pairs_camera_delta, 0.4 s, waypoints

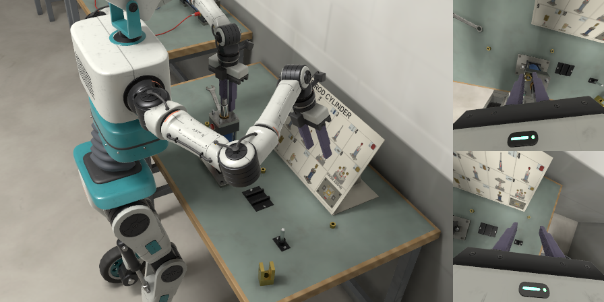R 260 -7 1504, 33 70 64, 59 37 -72, 60. L 5 -153 1763, -1 76 65, 75 44 -50, 23. Base. Camera 1278, 1 -76 -65

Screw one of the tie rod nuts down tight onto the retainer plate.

R: position x=+0 y=+0 z=+0 | L: position x=+0 y=+0 z=+0 rotation rx=+0.2 ry=-22.4 rz=-19.2 grip=-23 | base forward=+0 left=+0 turn_left=+0.0
